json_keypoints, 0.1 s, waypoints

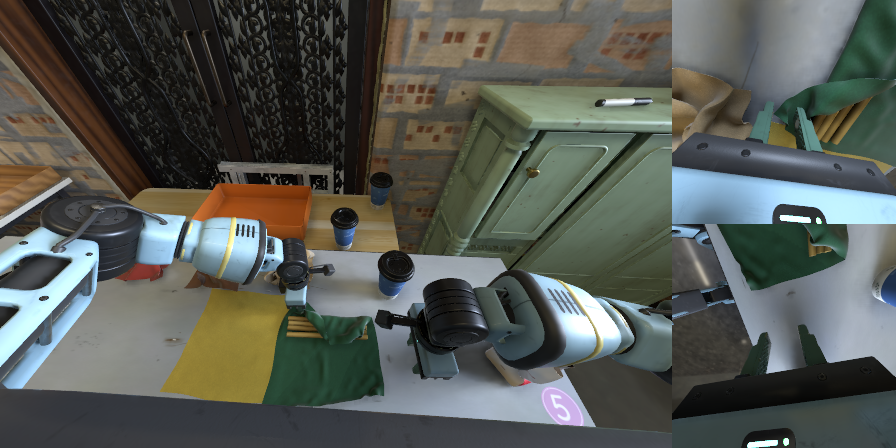R 303 -153 113, 0 -1 -100, 100 4 0, 40. L 454 119 13, 0 0 -100, -100 -8 0, 29. Base. Head 3 45. Camera 160 4 630, 71 4 -71, 5 -100 0
{"right": {"points": [303.9, -152.0, 233.4, 273.7, -153.8, 113.5, 333.3, -151.4, 113.3]}, "left": {"points": [453.7, 119.4, 133.0, 429.1, 117.5, 13.1, 478.2, 121.3, 13.0]}, "base": [0.0, 0.0, 0.000], "head": [0.054, 0.786]}

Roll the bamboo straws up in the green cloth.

{"right": {"points": [303.8, -151.6, 233.2, 273.7, -153.3, 113.3, 333.3, -151.3, 113.1]}, "left": {"points": [449.6, 119.1, 131.0, 432.2, 117.7, 11.0, 467.3, 120.8, 11.1]}, "base": [-0.4, 0.0, 0.000], "head": [0.059, 0.786]}
